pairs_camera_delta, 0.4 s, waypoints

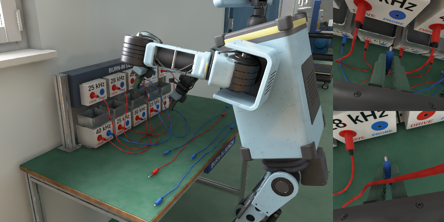R 24 -17 1679, -42 73 54, 51 -30 80, 11. L -140 -120 1396, -39 71 59, 52 -36 78, 11. Base. Camera 624, 0 -94 -35

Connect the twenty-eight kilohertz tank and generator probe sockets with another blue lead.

R: position x=-15 y=-3 z=+9 rotation rx=+0.0 ry=+0.1 rz=+0.0 grip=-11 | L: position x=-16 y=-4 z=+9 rotation rx=+0.0 ry=-0.1 rz=+0.0 grip=-11 | base forward=+0 left=+0 turn_left=+0.0
